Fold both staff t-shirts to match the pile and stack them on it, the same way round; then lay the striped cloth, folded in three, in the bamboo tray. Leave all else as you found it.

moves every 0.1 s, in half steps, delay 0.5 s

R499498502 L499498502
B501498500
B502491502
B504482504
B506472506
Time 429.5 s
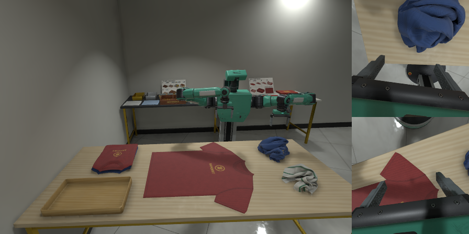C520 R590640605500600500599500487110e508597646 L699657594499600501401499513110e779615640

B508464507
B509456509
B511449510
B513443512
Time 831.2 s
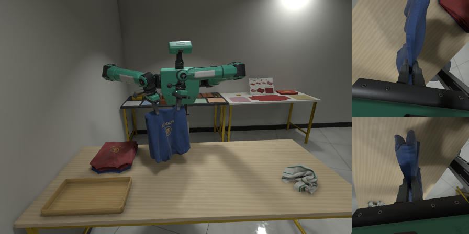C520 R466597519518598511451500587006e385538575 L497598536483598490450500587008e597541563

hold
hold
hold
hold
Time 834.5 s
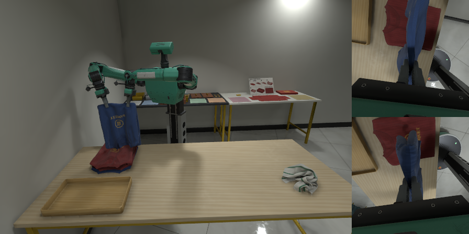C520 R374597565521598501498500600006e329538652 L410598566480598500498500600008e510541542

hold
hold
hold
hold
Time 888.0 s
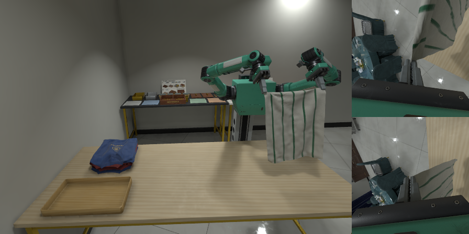C520 R612563490502577436498564577002e554548594 L690563492502577436498564577003e760558572

R495504486498500499500 L495512486498500501500
R489512470496500499500 L489526470496500501500
R488518460496500501500 L488536460
R489518458496500501500 L486536459496500499500
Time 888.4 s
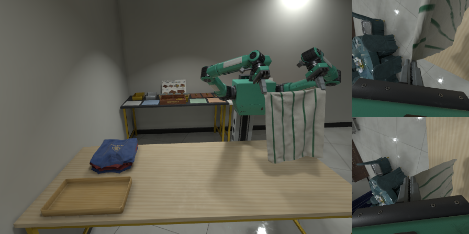C520 R612563490502577436498564577002e554548594 L690563492502577436498564577003e760558572

R490514462494500500500 L488534461494500498500
R489512464 L488532466494500500500
R489512464494500500500 L488530466
R490514462 L487530463496500501500
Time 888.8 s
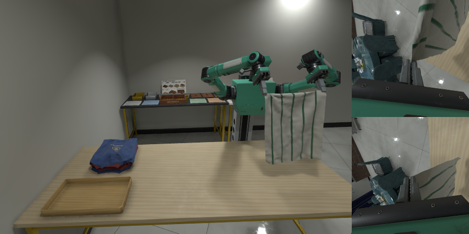C520 R611564486502576435498565576002e555550593 L689566487501576435498565576003e759560571

R488516461496500499500 L488534461494500500500e475516485
R488516461496502499500 L488534461
R491518464494500500500 L489532464496500499500
R490518466 L488534466496500499500
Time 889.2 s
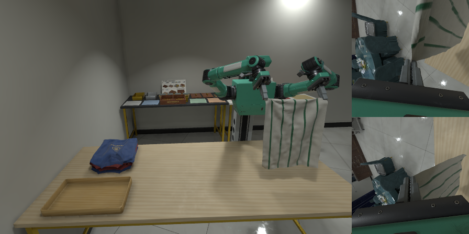C520 R608568477502574433498567574002e557553589 L686574479502574433498567574003e756564568

R490520466 L488534466496500501500
R490522466498502499500 L489534464
R490522466496502499500 L490536462496500501500
R488522466496500501500 L489534464
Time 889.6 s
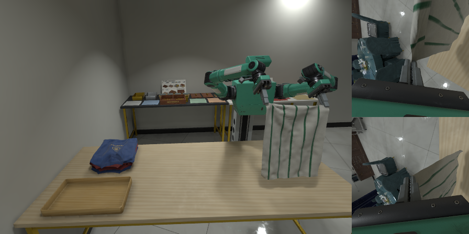C520 R606572468502572431498569572002e560556585 L683581470502572431498569572003e752568565

R490522466496500501500 L488536466
R492520469 L490530468496500499500
R494512482 L494520482
R499502496498500499500 L499504496
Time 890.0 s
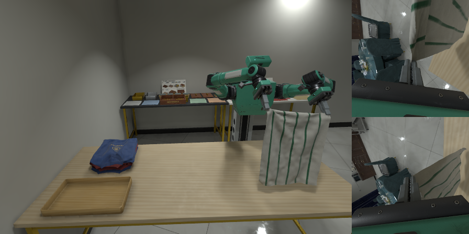C520 R604577460502571430498570571002e563560582 L681589462502571430498570571003e747572563

hold
hold
hold
hold
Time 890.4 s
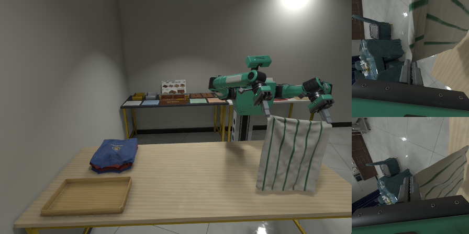C520 R602581454502570428498572570002e567564578 L678596455502570429498571570003e741577561

R503500503 L504500501
hold
hold
hold
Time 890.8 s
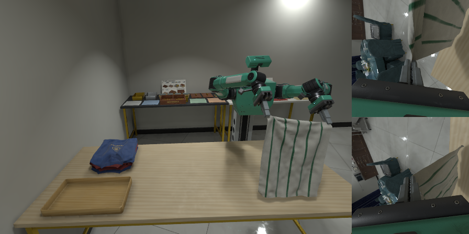C520 R601582453502569428498572569002e567564578 L678597455502569428498572569003e740577560

hold
R501498502
hold
hold
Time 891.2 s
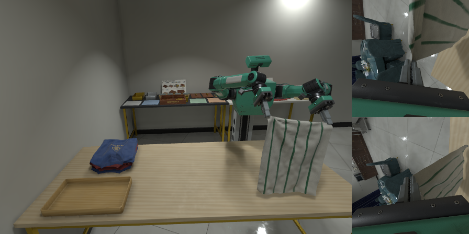C520 R602582453502569428498572569002e567565578 L679597454502569428498572569003e741577560

hold
hold
hold
hold
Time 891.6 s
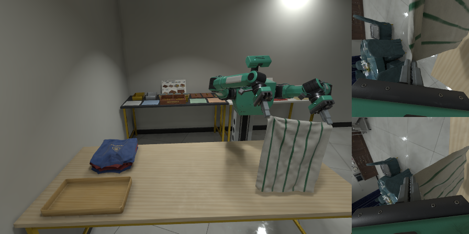C520 R602582453502569428498572569002e567565578 L679597454502569428498572569003e741577560

hold
hold
hold
hold
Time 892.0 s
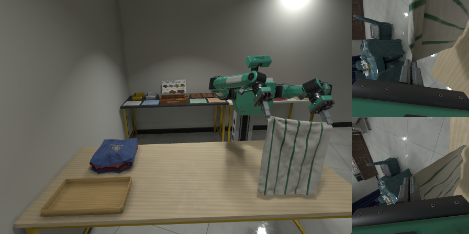C520 R602582453502569428498572569002e567565577 L679597454502569428498572569003e741577560

hold
hold
hold
hold
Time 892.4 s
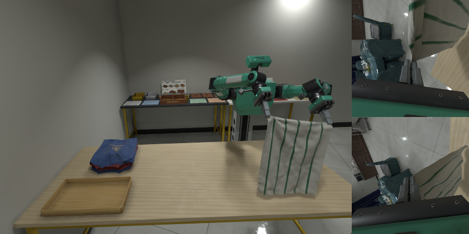C520 R602582453502569428498572569002e567565577 L679597454502569428498572569003e741577560

hold
hold
hold
hold
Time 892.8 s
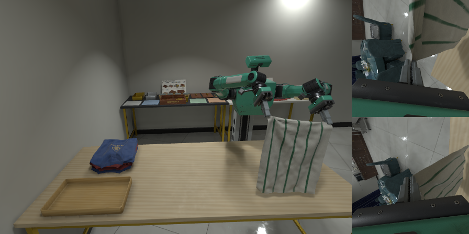C520 R602582453502569428498572569002e567565577 L679597454502569428498572569003e741577560

hold
hold
hold
hold
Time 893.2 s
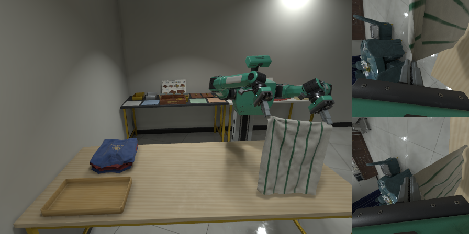C520 R602582453502569428498572569002e567565577 L679597454502569428498572569003e741577560

hold
hold
hold
hold
hold
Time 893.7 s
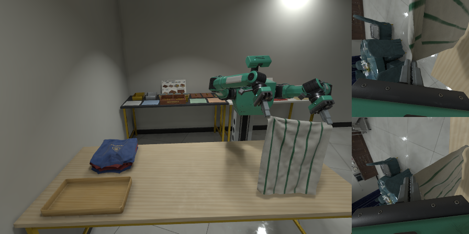C520 R602582453502569428498572569002e567565577 L679597454502569428498572569003e741577560

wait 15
R500500506 L502500507
R501514525502500501500e485498508 L503514521502500501500
R500530548504500501500 L502528540504500501500e526506503
R498538560504500499500 L501536550504500501500e531510502
R498540560506500500500 L501536552504500499500
R499542558506500500500 L501540550506500500500
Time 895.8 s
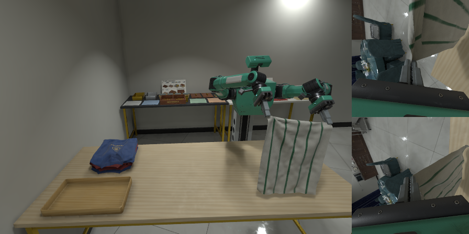C520 R602582453502569428498572569002e567565577 L679597454502569428498572569003e741577560

R502544554506500500500 L502540548508500500500
R500544554506500500500 L502540546508500500500
R499544556508500500500 L500538548506500500500
R499544558508500500500 L502540548506500500500
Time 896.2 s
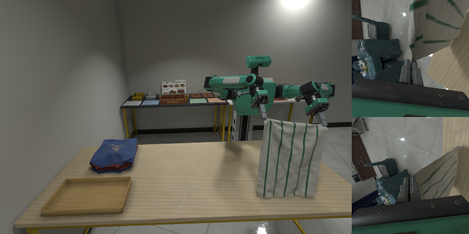C520 R602588460502571429498571571002e559564582 L678602461502570429498571570003e746578561

R499544556508500500500 L500540548506500502500
R500544554506498500500 L502540546506500502500
R502546552506498502500e477508515 L500540548506500500500e514512502
R501546552506500502500 L502540548506500500500
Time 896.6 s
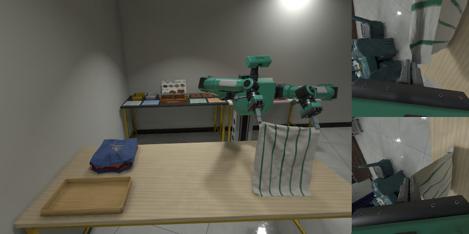C520 R601598472502574433499567574002e550565587 L678611472502574433498567574003e752581562

R501546552506500502500 L500540546506500500500
R499548551506498502500 L503544544506500500500
R499550549506496502500 L501544544506500500500
R500550548506498502500 L501542542506500502500
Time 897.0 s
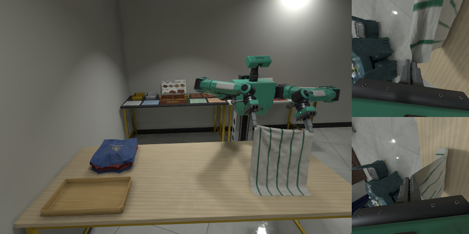C520 R601608484502577436498564577002e543567591 L678620481501577436498564577003e757585562

R500550548506498502500 L501544542506500500500
R502548548506498502500e485512510 L501544542
R499550549506496502500 L501544542504500499500
R500550548505496503500 L501544542506500502500
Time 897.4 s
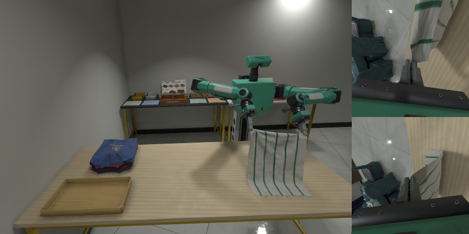C520 R600618494501580439497561579002e537569596 L678629490501579439498561579003e761588563

R500550548505498503500 L501544542506500502500
R502550548505498503500 L501544542506500500500e508514502
R499550549506498502500e487516509 L501544542506500500500
R499550549506496502500e487512511 L501542542
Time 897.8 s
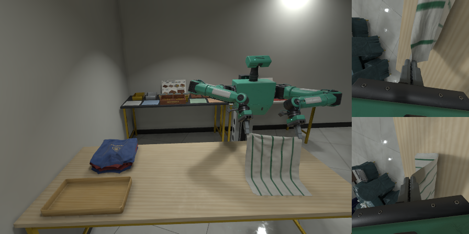C520 R600629504502582443495557582002e532573599 L677638499501581442498558581003e763592563

R501548550506496502500 L501542542504500499500
R499550549508496502500 L503544542506500500500
R500548548508496502500 L501544544508500500500
R500548548505496503500 L501542544508500500500
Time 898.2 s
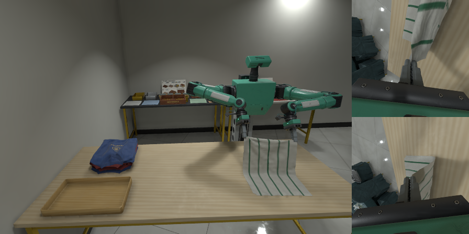C520 R600638512501584445492555583002e529576601 L677646506501583445498555583003e765596564

R501550550505496503500 L501544544508500500500
R501550552508496502500e493516504 L501542544506500500500
R501548550508496502500e495514503 L501544544506498500500
R499550549508496502500e495516503 L501542544506500500500
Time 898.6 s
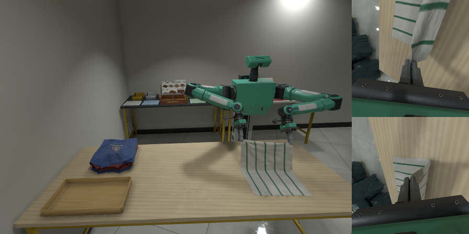C520 R600650523502586449489550586002e526580604 L677656516501586448498552586003e767600564

R499550549508496502500e493524504 L501544544508500500500
R501548550505496503500e488540507 L501542544508500500500
R501550552505496503500e493546504 L501544544508500500500
R499550549508498502500 L501542544506500500500
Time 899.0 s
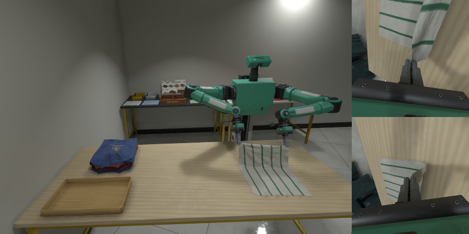C520 R599660533502588453486546587002e523584606 L677666524501588453498547588003e767605565

R500548548508496502500 L501542544506500502500
R501550550508496502500e492542508 L500544546506500500500
R501548550506496502500e491548512 L501542544508500500500
R499548551506496502500e494538509 L501542544508500500500
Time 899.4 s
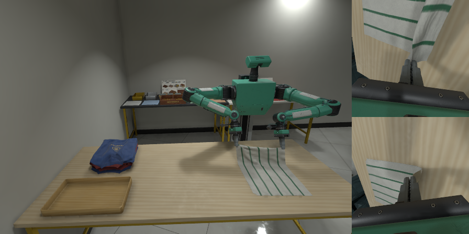C520 R599670542502590457483543589002e521589607 L677674532501590457498543590003e767610565

R501548550505496503500 L501540544506500500500
R501548552507494504500 L503542544506500500500
R500548554507494504500e493540512 L502542546506500500500
R500544554505492503500e491540516 L502540546506500502500
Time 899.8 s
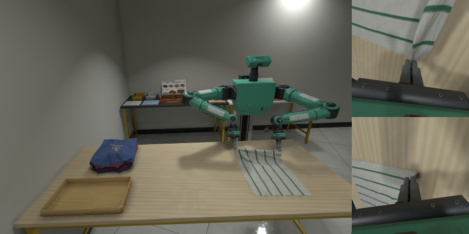C520 R599682553501593462480537591002e519597609 L676684542501592462498538592003e767616566

R499542549505494503500 L501534544506500502500
R499526533 L500522529
R500510515502498501500
hold
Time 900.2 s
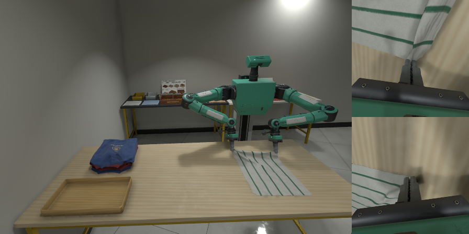C520 R599692563501594466476533591002e518603611 L676693551501594466498534594003e766622566

hold
R500498500499500502531 L502498501500500500530
hold
R501498502
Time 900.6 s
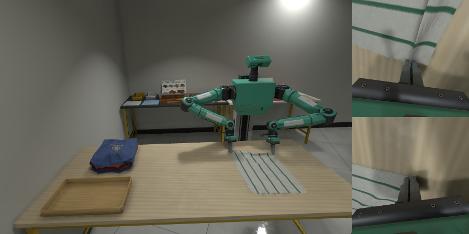C520 R599699571501595469472530591002e517610614 L676699558500595469498531595003e766627568

L501498502
R503496503 L501496502
R503488505502500501500 L501488504
R503478505504500499500 L501478504502500499500
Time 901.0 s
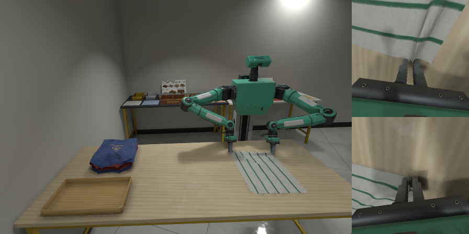C520 R598699571501595469472530591021e517610614 L676699558500595469498531595023e766627568

R501472504504500499500 L501472504504500499500
R501470502506500500500 L501472502506500500500
R501470502508500500500 L502472501508500500500e507478496
R501472502508500500500 L502474499508500500500
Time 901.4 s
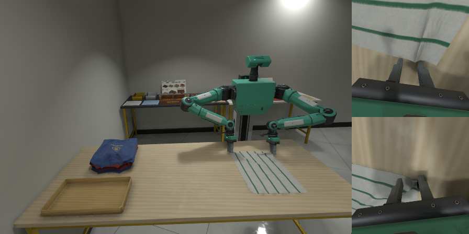C520 R599699571500595469472530591033e517610614 L676699558500595469498531595033e766627568

R501482502 L502482499
L502492501502500501500
hold
hold
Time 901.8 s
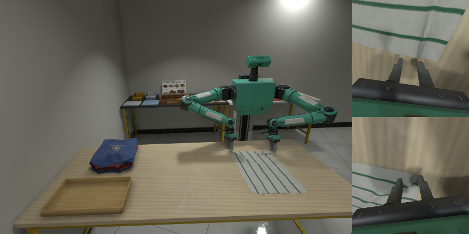C520 R599694572501596472472527592033e516608615 L676694559501596472498528596033e766625567

R503484474508506500513e515486475 L499486489506500500514
R506470446517514498500e524474457 L497474479514500502500
R509464428519518497500e531472448 L496470468518498501500
R509470428519518497500e532480451 L499476467518500501500e497492497
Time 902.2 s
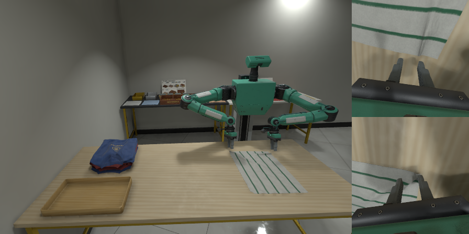C520 R598691572501597476472524593033e516606615 L676691558501597476498524597033e767622567

R508478425517518498500 L495480464516500500500e493486494
R508490425515518498500 L495486464516500500500
R508500423513518499500 L494494461516500500500
R509504428513518499500 L493500463515500500500
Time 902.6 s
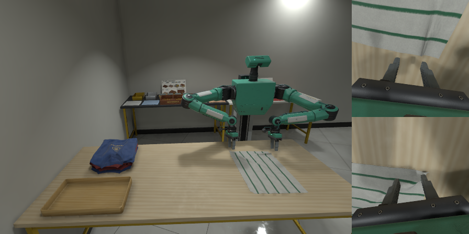C520 R599687565500599483478517596046e518603611 L675688555500598482498518598047e767620566

R506502454 L496500476
L500498492502500501500
hold
L501498504
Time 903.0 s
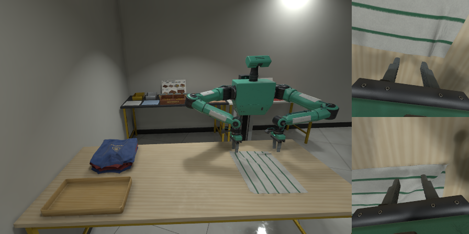C520 R600684549500600495491505599046e525600601 L674684547500600495498505600047e765617565

hold
hold
R500500500
R500498500 L501500502
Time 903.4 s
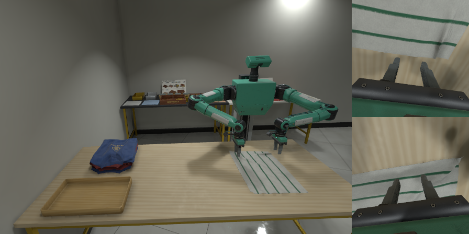C520 R601685541500600500497500600046e531601595 L674685542500600500498500600047e763618564

hold
hold
hold
R502518501 L501518496
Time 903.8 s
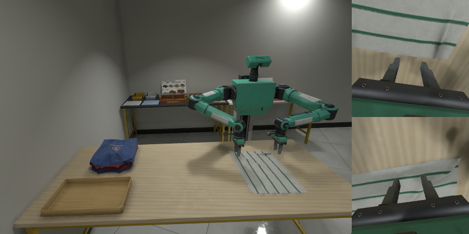C520 R601685541500600500497500600046e531601595 L674685542500600500498500600047e763618564

R502538499 L500538494
R501550498 L500550494
R501548498e514520487 L500548494
R500546500 L499546496
R501544502 L500546500
R501536502 L501538502
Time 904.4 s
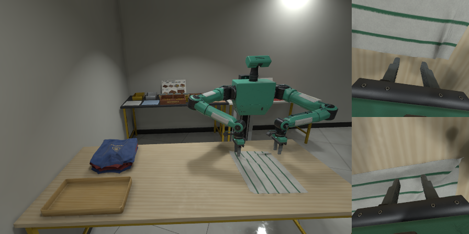C520 R601685541500600500497500600046e531602594 L674685542500600500498500600047e763618564

R502524501 L501524502
R500510500 L502510501
hold
hold
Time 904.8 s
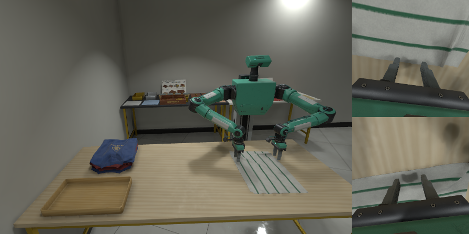C520 R601697540500600500497500600046e533606593 L673697541500600500498500600047e761624565

R499506502500502500490 L500502500500500500490
R499506502500502500490 L502502501500500500490
R499506502500500500490 L502502501500500500490
R499506502499500502490 L502502501500500500490
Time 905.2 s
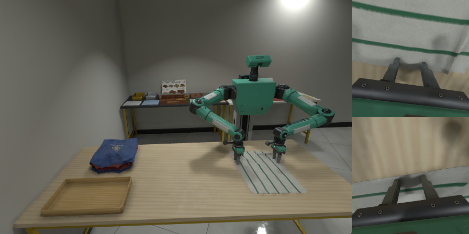C520 R601702540500600500497500600046e534609592 L673702541500600500498500600046e760627565

R499506502499500502490 L502502501498500499490
R499506502500500500490 L501502502498500499490
R499506502500500500490 L501502502500498500490
R499506502500500500491 L502502501500498500491
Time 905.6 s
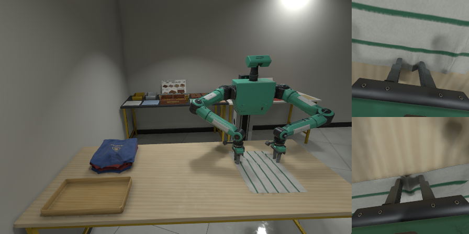C520 R601702540500600500498500600037e534609592 L673702541500600500498500600037e760627565

R499506502500500500494 L502502501500500500492
R499506502500500500495
L502502501500500500495
hold
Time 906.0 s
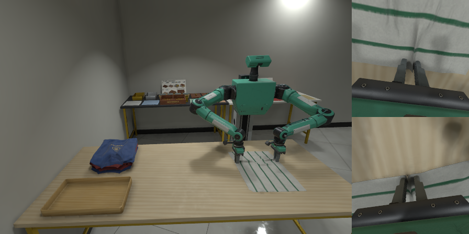C520 R601702540500600500497500600018e534609592 L673702541500600500498500600018e760627565

hold
hold
hold
hold
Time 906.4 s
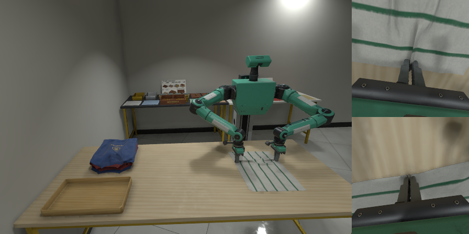C520 R601702539500600500497500600003e534609592 L673702541500600500498500600007e760627565

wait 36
R500478494 L503478490498500499500
R500452484498502499500 L501452482496500499500
R500434475494502500500 L500434475496502501500e501460490
R500432477e501468496 L502432478496502501500e500474494
R501432473496500499500e506466493 L502434476e498462491
R503434468496500499500 L503438474496500499500e494460490
R501438467496500501500 L500438469
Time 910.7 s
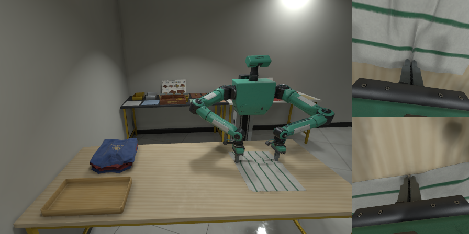C520 R601701539500600500497500600003e534608592 L673701540500600500498500600003e761626565

R499438465496500501500 L500440469496500499500
R499438465 L501440467
R501440465496500499500 L501440467496500501500
R501440465 L501442465
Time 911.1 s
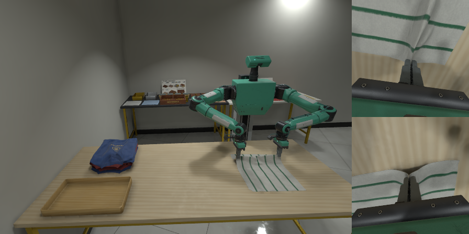C520 R601689534500600497498503600003e533602592 L673689535500600497499503600003e761619564

R500440463496500501500 L499442465496500501500
R500438463496500501500 L499440465496498501500
R499440465496500501500 L499440467
R499440465496500501500 L499440467496500499500e483466493
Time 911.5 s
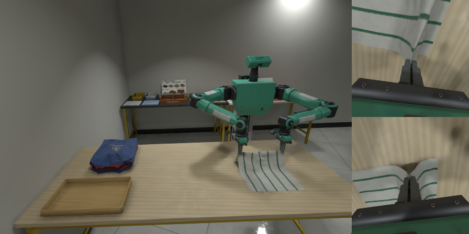C520 R601675526500600494498506600003e535597591 L673676528500600495499505600003e760612562

R502440463496500499500 L501442467494500498500e485464496
R500438463496500499500 L501442465
R499438465496500501500 L499442467496500501500
R499440465496498501500 L499440467496500501500
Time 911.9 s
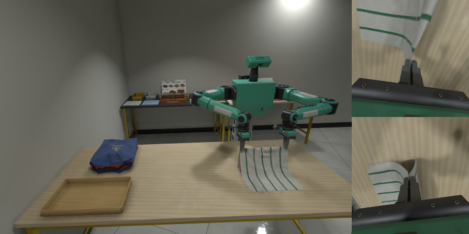C520 R601662518500600492498508600003e537592589 L673664520500600492498508600003e758606561

R497440464496498501500 L499438467496500501500
R495438465496498501500 L496440468496498501500
R490438466496498501500e523474490 L493440471496498499500
R486440467496498499500 L488438474496498499500
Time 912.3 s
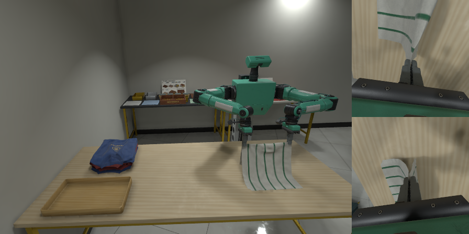C520 R600650510501599489498511599003e540588587 L673652512500599489498511599003e755599560

R484440469496496499500 L483436477496496501500e462464496
R479440470496496499500 L480438480496494501500
R477442469496496501500 L476438481496494499500
R473444470496494501500 L471442484496494499500
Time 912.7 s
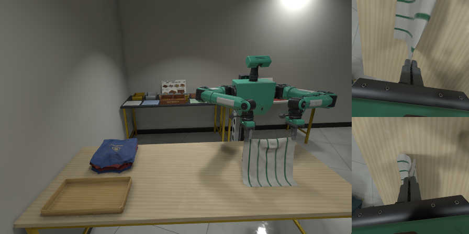C520 R599638502500599487497513599003e544583585 L672640504500599487497513599003e752593560

R469448469496492501500 L466444489496494499500
R465450468498490499500 L460446493496490501500
R463452467500486500500 L455446496498486501500
R461456469498486501500 L454452500498484499500
